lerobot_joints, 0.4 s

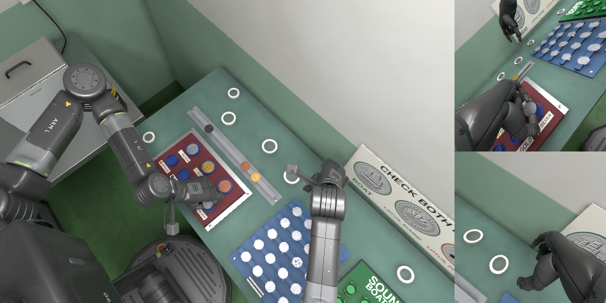R joints 72 29 -68 72 60 -56 37, 644 -113 82, -4 24 -97, 99 16 0, 48, tips 15 4 124, 15 90 124, 6 43 74, -10 40 66, -21 39 59. L joints 90 34 -115 130 31 -66 95, 364 43 35, -3 -7 -100, -94 35 0, 15, tips 18 -25 107, 18 -67 108, 6 -43 67, -10 -41 60, -22 -40 54. Torso joints 279. Base. Camera 337 -203 911, 19 35 -92, 76 -64 -9
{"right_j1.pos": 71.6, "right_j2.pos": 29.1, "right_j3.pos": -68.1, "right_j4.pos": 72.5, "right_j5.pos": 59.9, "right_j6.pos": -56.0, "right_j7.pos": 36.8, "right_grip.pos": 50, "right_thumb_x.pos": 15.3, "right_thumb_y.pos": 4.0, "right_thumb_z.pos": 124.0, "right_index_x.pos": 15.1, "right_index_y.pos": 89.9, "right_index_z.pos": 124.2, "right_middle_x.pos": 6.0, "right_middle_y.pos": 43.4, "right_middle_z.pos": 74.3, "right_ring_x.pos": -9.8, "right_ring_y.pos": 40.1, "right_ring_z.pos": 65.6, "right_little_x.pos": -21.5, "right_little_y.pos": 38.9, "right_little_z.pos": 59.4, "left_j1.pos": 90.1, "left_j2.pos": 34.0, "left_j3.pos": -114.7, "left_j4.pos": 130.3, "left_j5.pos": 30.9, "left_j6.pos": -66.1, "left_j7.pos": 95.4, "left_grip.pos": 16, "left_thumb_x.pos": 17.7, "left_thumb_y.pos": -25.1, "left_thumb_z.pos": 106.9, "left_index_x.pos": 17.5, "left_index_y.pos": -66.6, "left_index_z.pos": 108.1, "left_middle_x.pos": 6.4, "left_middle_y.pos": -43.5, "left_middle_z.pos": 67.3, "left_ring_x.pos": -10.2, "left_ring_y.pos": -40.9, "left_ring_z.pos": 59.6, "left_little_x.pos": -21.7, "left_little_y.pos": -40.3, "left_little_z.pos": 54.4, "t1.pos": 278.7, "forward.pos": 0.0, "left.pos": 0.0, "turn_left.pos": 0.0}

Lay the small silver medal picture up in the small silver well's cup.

{"right_j1.pos": 71.6, "right_j2.pos": 29.1, "right_j3.pos": -68.1, "right_j4.pos": 72.5, "right_j5.pos": 59.9, "right_j6.pos": -56.0, "right_j7.pos": 36.8, "right_grip.pos": 50, "right_thumb_x.pos": 15.2, "right_thumb_y.pos": 3.9, "right_thumb_z.pos": 123.5, "right_index_x.pos": 15.1, "right_index_y.pos": 89.8, "right_index_z.pos": 124.2, "right_middle_x.pos": 6.0, "right_middle_y.pos": 43.4, "right_middle_z.pos": 73.7, "right_ring_x.pos": -9.8, "right_ring_y.pos": 40.1, "right_ring_z.pos": 65.7, "right_little_x.pos": -21.2, "right_little_y.pos": 38.9, "right_little_z.pos": 59.4, "left_j1.pos": 88.3, "left_j2.pos": 33.9, "left_j3.pos": -115.2, "left_j4.pos": 129.4, "left_j5.pos": 28.9, "left_j6.pos": -65.8, "left_j7.pos": 95.7, "left_grip.pos": 1, "left_thumb_x.pos": 15.7, "left_thumb_y.pos": -27.1, "left_thumb_z.pos": 104.9, "left_index_x.pos": 18.3, "left_index_y.pos": -61.9, "left_index_z.pos": 106.0, "left_middle_x.pos": 6.4, "left_middle_y.pos": -44.5, "left_middle_z.pos": 66.3, "left_ring_x.pos": -10.4, "left_ring_y.pos": -41.1, "left_ring_z.pos": 59.3, "left_little_x.pos": -20.7, "left_little_y.pos": -40.3, "left_little_z.pos": 53.4, "t1.pos": 278.7, "forward.pos": 0.0, "left.pos": 0.0, "turn_left.pos": 0.0}
